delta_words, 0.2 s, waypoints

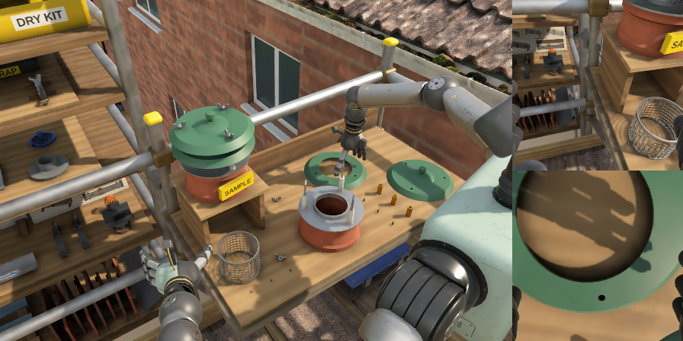R 323 978 1227, 0 100 0, 71 0 71, 126, tips 0 -76 145, 23 75 146, 0 74 147, -23 74 147. L -211 748 606, -23 40 89, 97 0 25, 126, tips 0 76 145, 23 -74 147, 0 -74 147, -23 -74 147. Base. Camera 1052, -2 63 77, 100 4 0

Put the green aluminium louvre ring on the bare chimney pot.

R left 1 up 1 near 2t500500500i500500500m500500500r500500499 L left 1 down 1 near 2 tipaway 0 B533503501
